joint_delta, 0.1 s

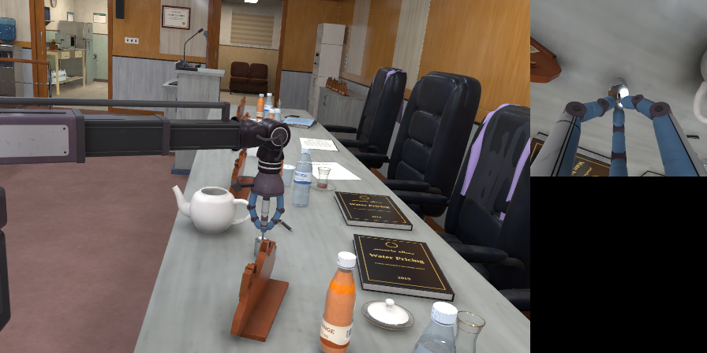R joints 67 152 152 0 -90 -60, 343 -686 88, 0 0 -100, 99 -12 0, 11, tips 0 -13 146, 12 7 146, -11 7 146. Torso joints 644. Camera -800 -568 547, 96 -9 -27, -7 -99 9

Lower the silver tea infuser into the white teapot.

R500500500500500500489t500508497i490495495m511493494 T511
